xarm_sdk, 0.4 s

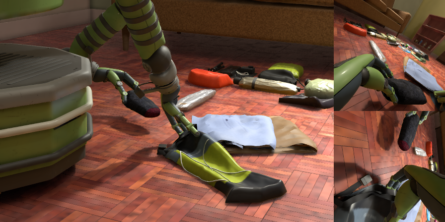R 473 343 38, 57 0 -82, -47 82 -33, 58, tips 3 -23 141, 23 50 144, 6 50 144. L 214 518 73, 77 -35 -53, -41 -91 0, 32, tips 12 -10 146, 24 -56 145, 6 -57 146. Camera 948 -1071 552, -34 89 -29, 93 37 3
right.set_servo_cartesian([473.3, 342.6, 37.7, -158.0, 28.0, -139.6])
right.set_gripper_position(417)
right.move_thumb(2.9, -23.1, 141.3)
right.move_index(23.2, 50.0, 144.0)
right.move_middle(6.2, 49.8, 144.0)
left.set_servo_cartesian([214.4, 518.4, 73.3, 180.0, -57.7, -24.3])
left.set_gripper_position(228)
left.move_thumb(12.1, -9.6, 146.2)
left.move_index(24.3, -55.7, 145.3)
left.move_middle(6.5, -56.9, 145.9)

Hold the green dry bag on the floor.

right.set_servo_cartesian([473.3, 342.7, 37.9, -158.0, 28.0, -139.6])
right.set_gripper_position(355)
right.move_thumb(3.9, -13.5, 142.4)
right.move_index(23.2, 50.1, 144.0)
right.move_middle(6.1, 49.7, 143.9)
left.set_servo_cartesian([214.2, 518.4, 73.5, 180.0, -57.8, -24.4])
left.set_gripper_position(119)
left.move_thumb(14.9, -28.8, 147.4)
left.move_index(21.4, -42.1, 139.2)
left.move_middle(5.4, -45.8, 140.9)
